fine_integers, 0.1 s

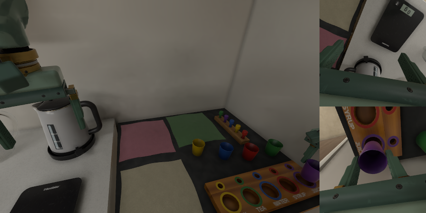R 170 -624 973, 0 0 -100, 97 -24 0, 50. L 453 57 1183, 0 0 -100, 0 100 0, 110. Base. Head -28 30. Camera 160 -43 1363, 76 -41 -50, -47 -88 0
17023,-62393,97319,-24760,-19300,65,5046,45284,5744,118310,-33,31410,-7,11000,0,0,0,-4885,5235

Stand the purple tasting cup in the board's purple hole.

17046,-62442,96816,-24767,-19307,67,4697,45301,5754,118303,-34,31411,-9,11000,-3,-3,-3,-4894,5235
